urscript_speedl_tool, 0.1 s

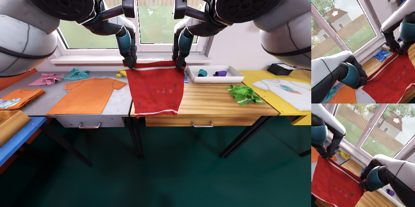R 85 142 392, -5 96 27, -16 -28 95, 0, tips 22 48 155, 30 67 156, 6 62 155. L -90 141 392, 4 96 27, -16 27 -95, 0, tips 21 -47 154, 30 -62 155, 5 -61 155. Base. Head 0 42. Camera 1221, 0 67 74, 100 0 0

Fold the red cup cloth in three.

speedl(in_tool([0.000, 0.000, 0.000, 0.00, 0.00, 0.00]), a=5) # right
rq_move(255) # right
set_thumb([0.000, 0.000, 0.000]) # right
set_index([0.000, 0.000, 0.000]) # right
set_middle([0.000, 0.000, 0.000]) # right
speedl(in_tool([0.000, 0.000, 0.000, 0.00, 0.00, 0.00]), a=5) # left
rq_move(255) # left
set_thumb([0.000, 0.000, 0.000]) # left
set_index([0.000, 0.000, 0.000]) # left
set_middle([0.000, 0.000, 0.000]) # left
set_base([0.000, 0.000, 0.00])
set_head([0.00, 0.00])
